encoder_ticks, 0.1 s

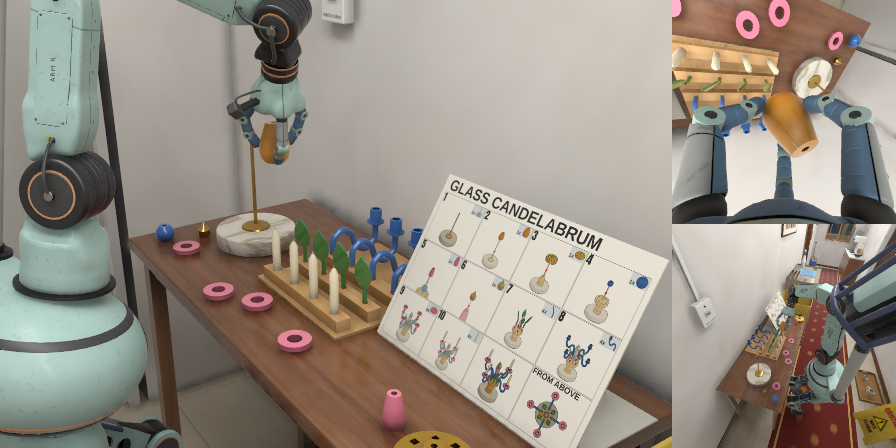R joints 52 -8 114 31 80 -122, 268 -168 304, 20 36 -91, 45 79 41, 50, tips 0 -32 146, 29 16 146, -29 17 147. Torso joints 175. Base. Camera -538 -1146 669, 65 66 -38, 71 -70 -1
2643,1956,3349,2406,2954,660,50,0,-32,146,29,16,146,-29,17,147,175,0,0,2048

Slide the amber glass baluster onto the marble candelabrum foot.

2548,1933,3334,2404,2968,706,35,0,-26,145,20,14,143,-20,13,144,175,0,0,2048
